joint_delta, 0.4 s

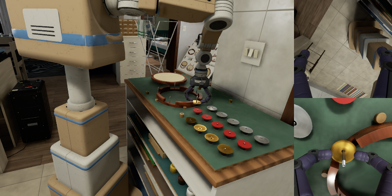R joints 81 63 -114 89 -58 -4 11, 336 -470 906, 0 0 -100, -26 96 0, 37, tips 0 -27 130, 0 27 130. L joints -10 146 23 126 -53 44 -111, 293 340 1244, 0 0 -100, 0 -100 0, 126, tips 0 75 146, 0 -74 147. Torso joints 642. Base. Camera -533 -633 1290, 81 43 -40, 47 -88 3

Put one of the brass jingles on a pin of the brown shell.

R500500500501500500500508t500496500i500504500 B500500500
